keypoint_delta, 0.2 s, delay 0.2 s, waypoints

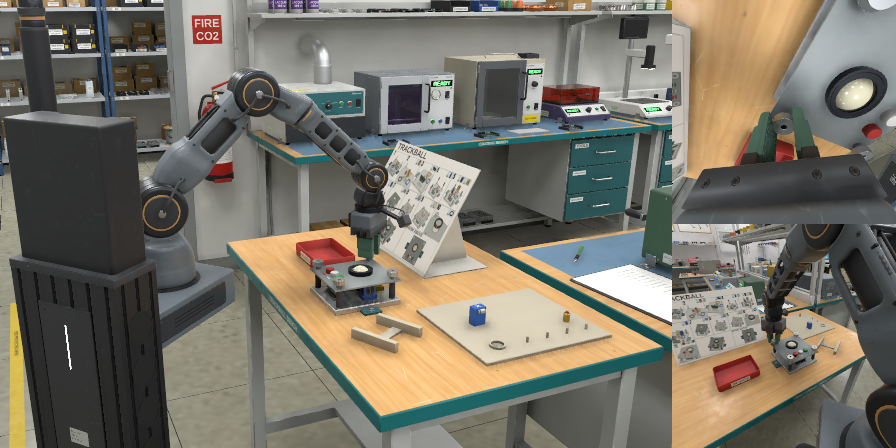R 79 578 1621, 0 100 0, -47 1 -88, 23. Base. Camera 666, 0 30 95, 100 0 0

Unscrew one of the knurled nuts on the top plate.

R500501499479500516522500486 B500500500
